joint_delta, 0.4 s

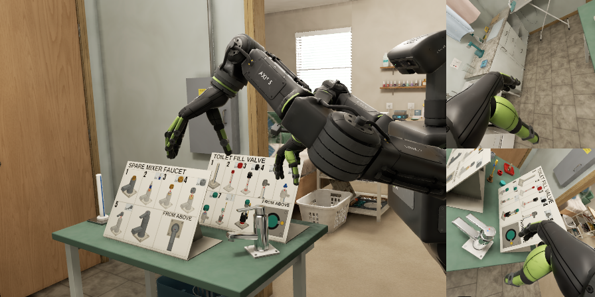R joints 133 52 -118 134 -92 104 -46, 368 -272 251, 0 1 -100, 48 -88 -1, 80, tips 15 -1 125, 24 95 126, 6 94 125, -10 40 66, -22 39 60. L joints 109 31 -69 79 73 -98 44, 569 162 421, 0 0 -100, -100 0 0, 96, tips 15 12 123, 21 -106 124, 4 -106 125, -13 -107 122, -28 -104 102. Torso joints 462. Base. Camera 425 1043 572, 11 -98 -16, -99 -10 -5

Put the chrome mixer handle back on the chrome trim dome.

R498498501501501500503501t500500500i500500500m500500500r500500500l501500500 B500500500
